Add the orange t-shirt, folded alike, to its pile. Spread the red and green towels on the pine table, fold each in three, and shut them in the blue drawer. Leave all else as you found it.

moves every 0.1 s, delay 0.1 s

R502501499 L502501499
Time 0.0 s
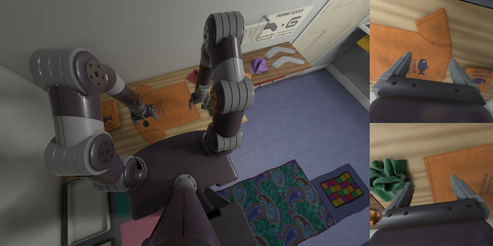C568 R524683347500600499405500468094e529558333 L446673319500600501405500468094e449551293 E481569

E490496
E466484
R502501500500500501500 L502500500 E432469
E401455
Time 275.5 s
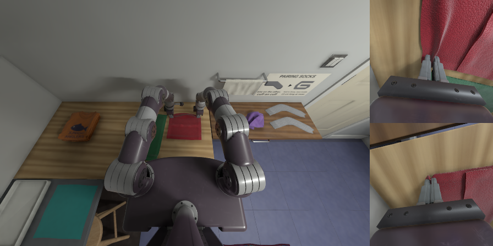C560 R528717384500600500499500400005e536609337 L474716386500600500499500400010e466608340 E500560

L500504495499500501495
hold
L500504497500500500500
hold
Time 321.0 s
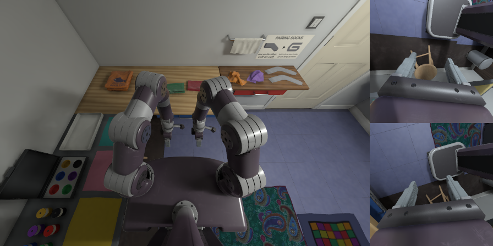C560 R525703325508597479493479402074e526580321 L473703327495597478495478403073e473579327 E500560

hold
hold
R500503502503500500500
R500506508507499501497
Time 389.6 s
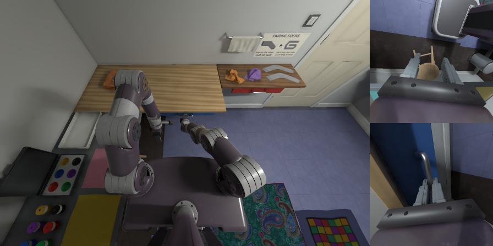C560 R502741402500554584501584446012e521655316 L458701332500599484499484401054e457577326 E500560

Re500499506 L501517499e500515502
Re500500504 L501512499e500511502
Re500500503 L501505499e500504500
L501502499e500501498
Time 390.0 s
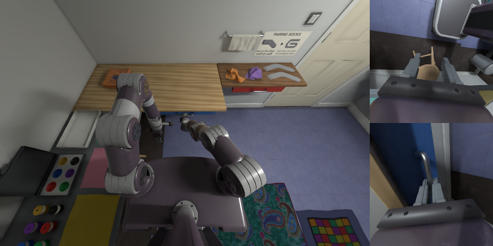C560 R502738403500555584501584445012e520650318 L458704333500599484499484401054e457580327 E500560

L501503500e500502498
L501503500
L502502499
hold
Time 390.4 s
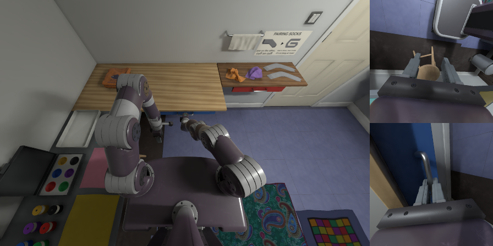C560 R502737403500555584501584445012e520649319 L458704333500599484499484401054e457580326 E500560

hold
hold
hold
hold
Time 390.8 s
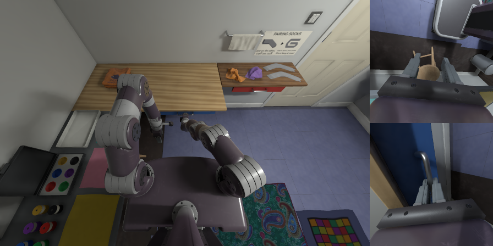C560 R502737403500554584501584446012e520649319 L458704333500599484499484401054e457580326 E500560

hold
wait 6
R502499505501501501500
R503498510502501501500
R503497511
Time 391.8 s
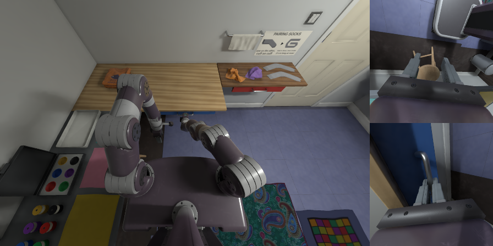C560 R502737403500554584501584446012e520650319 L458704333500599484499484401054e457580327 E500560

R503497511
hold
hold
R503497511
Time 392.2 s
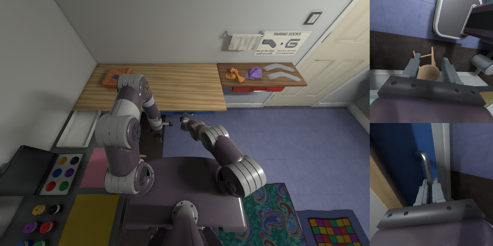C560 R503738404500555584501584445012e520650320 L458704333500599484499484401054e457581327 E500560

R503497512
R502496513
R502496513
hold
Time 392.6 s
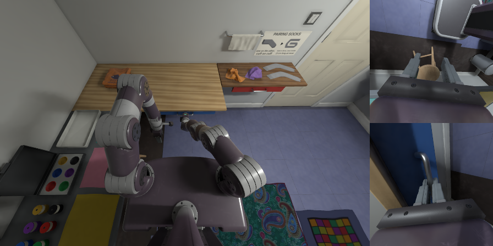C560 R503738404500555584501584445012e520651320 L458704333500599484499484401054e457581327 E500560

R502495512
hold
hold
R501496507
R501497503503501501518
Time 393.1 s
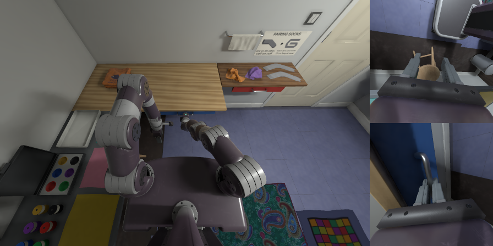C560 R503738405500555584501584445012e520651320 L458704333500599484499484401054e457580327 E500560

R500498501
R501501495501501501513
R500498491
R500495489500501500503
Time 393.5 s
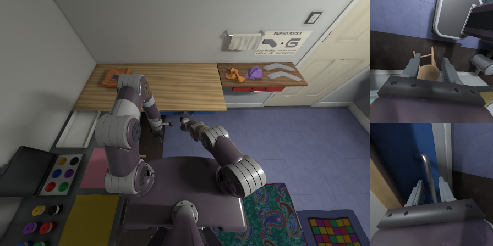C560 R502737403501553585499585447038e519651318 L458704332500599484499484401054e457580326 E500560

R500492486
R500489482500500500503
R500487478
R501487476499500500509
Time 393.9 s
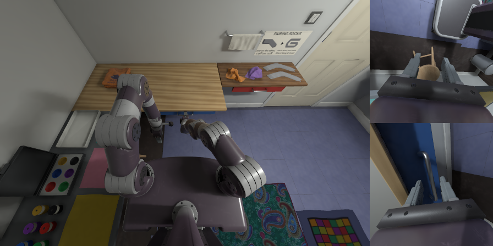C560 R502733396501553585499585447044e518643318 L458704332500599484499484401054e457580326 E500560

R503487474496500500500
R506487472493500500508
R510487470491500500500
R514486468491500500509
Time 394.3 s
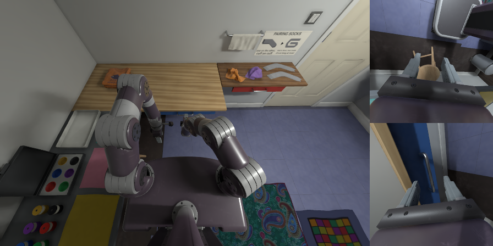C560 R504727385500559581499581441061e516630317 L458704333500599484499484401054e457580326 E500560

R517485468491500500500
R518485468490501500512
R518484468489501499500e510464493 Le500499499
R518483469489500499512
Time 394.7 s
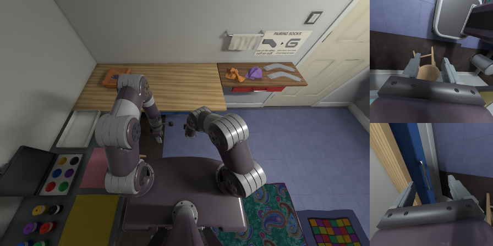C560 R511720370501570571499571430082e518614315 L458705333500599484499484401054e457581326 E500560

R520481469489500500500
R521482471489500500500
R513488482493500500500
R505497494
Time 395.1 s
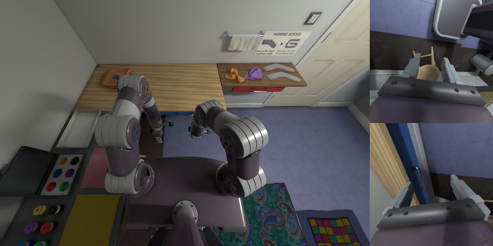C560 R519712358500580560499560420094e523599312 L458705333500599484499484401054e457582326 E500560

hold
hold
hold
hold
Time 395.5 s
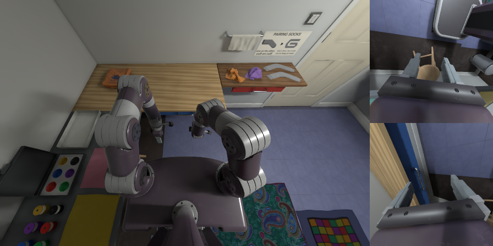C560 R519712358500581559499559419094e524597312 L458705333500599484499484401054e457581326 E500560

hold
hold
hold
hold
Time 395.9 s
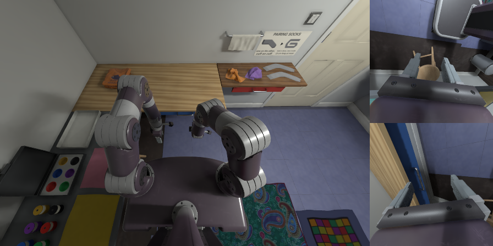C560 R519712358501581559499559419094e524597312 L458705333500599484499484401054e457581326 E500560

hold
hold
hold
hold
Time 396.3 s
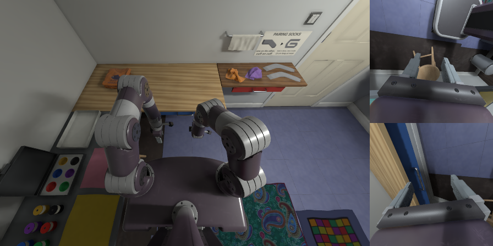C560 R519712358501581559499559419094e524597312 L458705333500599484499484401054e457581326 E500560

done
